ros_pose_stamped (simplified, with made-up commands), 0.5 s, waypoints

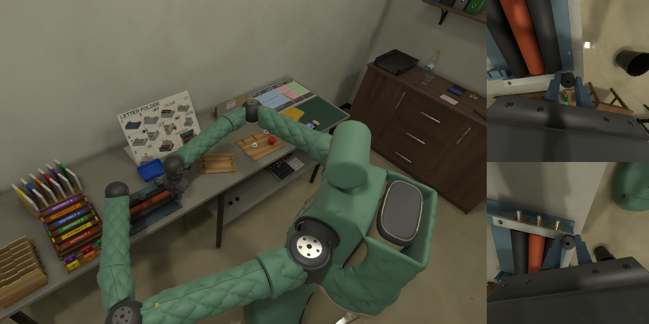R 717 121 893, 0 1 -100, -99 -14 0, 26. L 802 349 894, 0 0 -100, -75 66 0, 26. Base. Camera 107 756 2052, 29 -63 -72, -86 -50 9
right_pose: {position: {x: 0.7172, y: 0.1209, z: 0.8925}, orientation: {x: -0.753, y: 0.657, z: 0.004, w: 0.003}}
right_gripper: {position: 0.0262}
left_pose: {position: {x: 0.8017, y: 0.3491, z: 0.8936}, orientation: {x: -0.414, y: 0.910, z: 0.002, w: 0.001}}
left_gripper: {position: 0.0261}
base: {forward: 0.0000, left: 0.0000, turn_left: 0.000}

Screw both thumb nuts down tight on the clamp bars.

right_pose: {position: {x: 0.7187, y: 0.1194, z: 0.8916}, orientation: {x: -0.756, y: 0.654, z: 0.005, w: 0.003}}
right_gripper: {position: 0.0364}
left_pose: {position: {x: 0.8027, y: 0.3490, z: 0.8933}, orientation: {x: -0.414, y: 0.910, z: 0.002, w: 0.000}}
left_gripper: {position: 0.0366}
